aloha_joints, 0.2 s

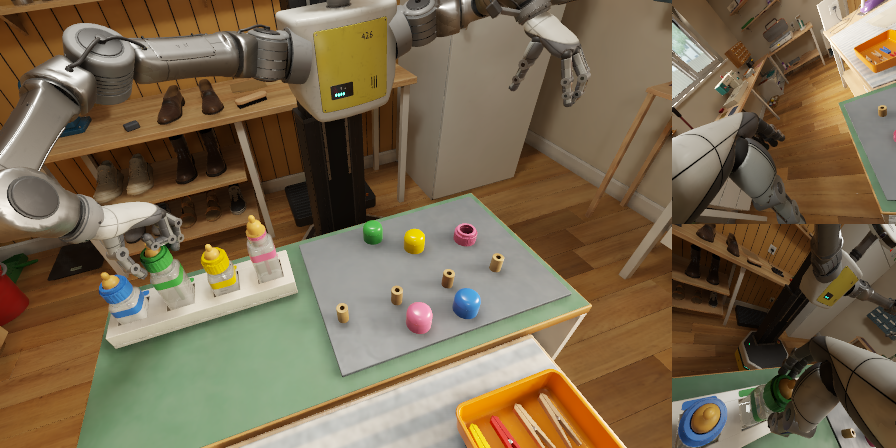R joints 90 85 -119 53 -39 107 25, 499 -598 999, 1 0 -100, -64 77 0, 55, tips 13 15 134, 26 86 135, 7 86 135, -11 45 66. L joints 80 77 -57 143 72 -98 98, 532 241 1096, 0 0 -100, -96 -29 0, 104, tips 9 10 133, 25 -112 135, 7 -113 135, -11 -113 131. Torso joints 665. Base. Camera 1024 -445 1413, -70 26 -66, 42 90 -9
[1.389, 1.351, -0.988, 2.498, 1.251, -1.710, 1.712, 1.00, 0.009, 0.010, 0.133, 0.025, -0.112, 0.135, 0.007, -0.113, 0.135, -0.011, -0.113, 0.131, 1.576, 1.486, -2.076, 0.917, -0.675, 1.873, 0.444, 0.53, 0.013, 0.015, 0.134, 0.026, 0.086, 0.135, 0.007, 0.086, 0.135, -0.011, 0.045, 0.066, 0.665, 0.000, 0.000, 0.000]

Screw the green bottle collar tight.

[1.390, 1.352, -0.987, 2.500, 1.252, -1.711, 1.714, 1.00, 0.009, 0.010, 0.133, 0.025, -0.112, 0.135, 0.007, -0.113, 0.135, -0.011, -0.113, 0.131, 1.628, 1.434, -2.070, 0.941, -0.925, 1.958, 0.080, 0.53, 0.012, 0.015, 0.134, 0.025, 0.086, 0.135, 0.007, 0.085, 0.135, -0.011, 0.044, 0.070, 0.665, 0.000, 0.000, 0.000]
